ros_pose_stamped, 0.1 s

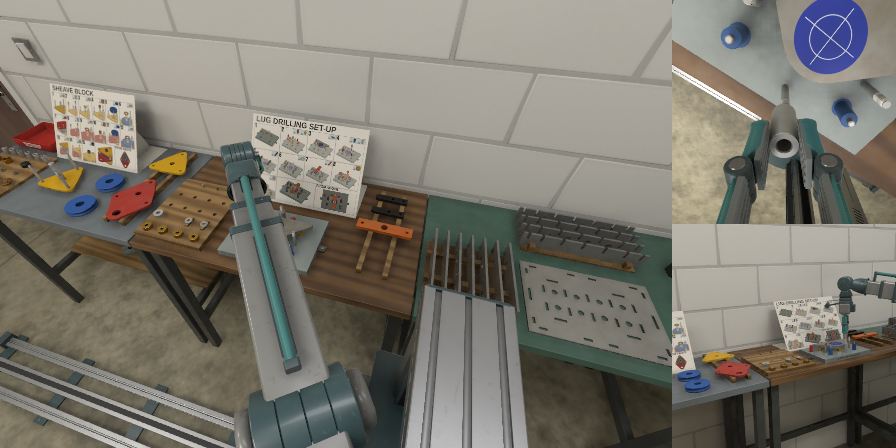R 373 -430 143, 0 0 -100, -79 -62 0, 21. Base. Camera -22 93 786, 20 -67 -72, -96 -29 0
pose: {position: {x: 0.3729, y: -0.4299, z: 0.1432}, orientation: {x: -0.899, y: 0.438, z: 0.001, w: 0.001}}
gripper: {position: 0.0211}
base: {forward: 0.0000, left: 0.0000, turn_left: 0.000}

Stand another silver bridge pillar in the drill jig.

pose: {position: {x: 0.3709, y: -0.4292, z: 0.1413}, orientation: {x: -0.899, y: 0.438, z: 0.002, w: 0.001}}
gripper: {position: 0.0111}
